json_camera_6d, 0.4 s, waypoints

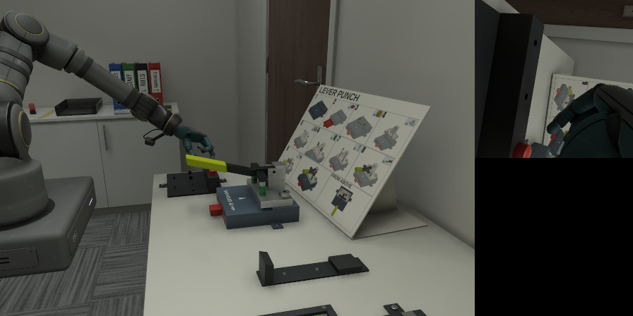R -86 4 972, 48 83 -29, 75 -21 63, 20, tips 13 16 105, 13 61 105, 5 36 62. Base. Camera 385, -1 -95 -31
{"arm": {"position": [-0.086, 0.004, 0.972], "rotation": [-0.456, 0.519, 0.723, 0.752, -0.209, 0.625], "gripper": 0.020, "thumb": [0.013, 0.016, 0.105], "index": [0.013, 0.061, 0.105], "middle": [0.005, 0.036, 0.062]}, "base": [0.000, 0.000, 0.000]}

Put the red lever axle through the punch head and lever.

{"arm": {"position": [-0.070, 0.032, 0.964], "rotation": [-0.454, 0.513, 0.729, 0.752, -0.218, 0.622], "gripper": 0.019, "thumb": [0.013, 0.017, 0.105], "index": [0.013, 0.062, 0.105], "middle": [0.005, 0.036, 0.063]}, "base": [0.000, 0.000, 0.000]}
